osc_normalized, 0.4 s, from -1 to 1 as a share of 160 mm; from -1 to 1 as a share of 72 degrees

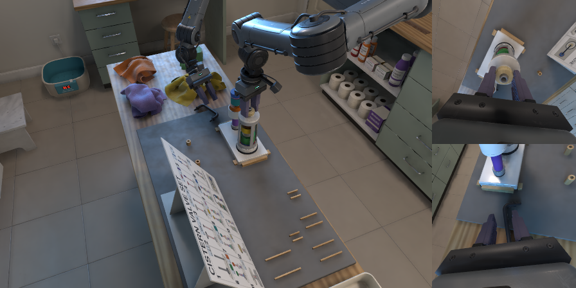R 420 -205 853, -23 67 -71, 94 33 0, 34. L 370 58 991, 0 0 -100, 94 34 0, 35. Base. Camera 741 789 1697, -22 -65 -73, -94 35 -2

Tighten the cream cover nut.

[0.002, 0.001, -0.037, 0.000, 0.000, 0.000, 0.27, 0.000, 0.000, 0.000, 0.000, 0.000, -0.142, 0.44, 0.000, 0.000, 0.000]
